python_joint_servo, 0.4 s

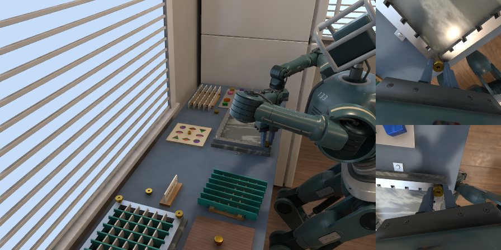R joints 87 82 -91 140 -93 88 -52, 289 -292 56, 0 0 -100, -94 -33 0, 23. L joints 105 10 -105 120 97 -73 53, 289 -15 57, 0 0 -100, -80 -60 0, 24. Torso joints 286. Base. Camera 234 1137 799, 28 -81 -51, -95 -32 -1
right.servo_j([1.524, 1.436, -1.596, 2.435, -1.626, 1.530, -0.908])
right.gripper.move(0.023)
left.servo_j([1.825, 0.178, -1.834, 2.086, 1.689, -1.267, 0.933])
left.gripper.move(0.024)
torso.move(0.286)
base.move(0.000, 0.000, 0.000)

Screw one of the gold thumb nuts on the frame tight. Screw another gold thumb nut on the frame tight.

right.servo_j([1.483, 1.444, -1.559, 2.440, -1.633, 1.529, 0.037])
right.gripper.move(0.011)
left.servo_j([1.776, 0.190, -1.799, 2.090, 1.652, -1.311, -0.008])
left.gripper.move(0.011)
torso.move(0.287)
